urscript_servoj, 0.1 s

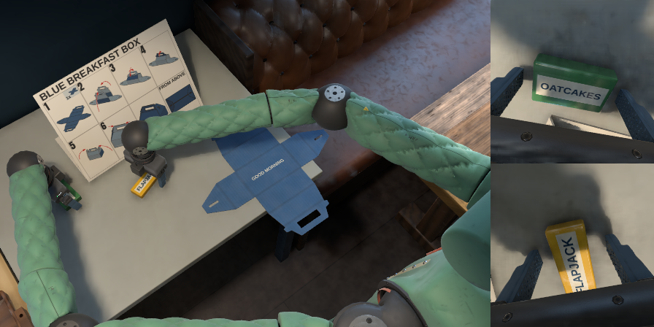R joints 83 -16 -95 54 86 -83 -48, 786 406 16, 0 0 -100, -88 -47 0, 76. L joints 89 64 -101 72 104 -72 -66, 856 642 20, 7 -20 -98, 95 31 0, 110. Torso joints 586. Camera 31 549 1387, 42 -26 -87, -50 -86 1
servoj([1.4518, -0.2825, -1.6561, 0.9401, 1.5021, -1.4497, -0.8339]) # right
rq_move(79) # right
servoj([1.5453, 1.1105, -1.7704, 1.2621, 1.8145, -1.2532, -1.1577]) # left
rq_move(0) # left
set_torso([0.586])

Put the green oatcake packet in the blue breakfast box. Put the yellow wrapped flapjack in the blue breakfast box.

servoj([1.4519, -0.2839, -1.6559, 0.9382, 1.5027, -1.4510, -0.8346]) # right
rq_move(172) # right
servoj([1.5432, 1.1098, -1.7692, 1.2597, 1.8161, -1.2546, -1.1671]) # left
rq_move(72) # left
